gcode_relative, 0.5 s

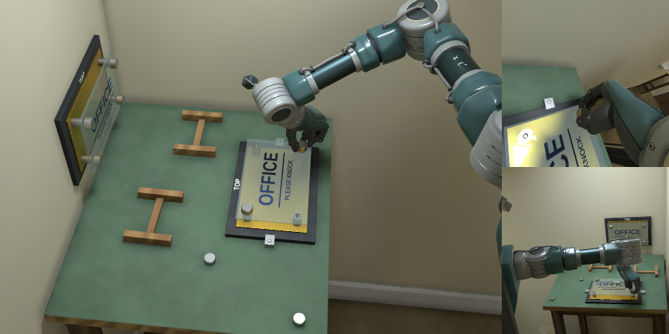R 262 -568 910, 0 0 -100, -89 -45 0, 16, tips 15 30 125, 24 60 125, 6 63 125, -10 43 56, -22 42 51. Base. Camera 597 399 1919, -15 -67 -73, -98 21 1

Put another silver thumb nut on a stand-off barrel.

G91 G1 X-1.4 Y1.4 Z-3.0 A0.0 B-0.5 C31.5 S20.8
M100 (thumb) -0.1 -13.7 3.3
M100 (index) 1.4 7.1 2.1
M100 (middle) 0.4 9.3 3.4
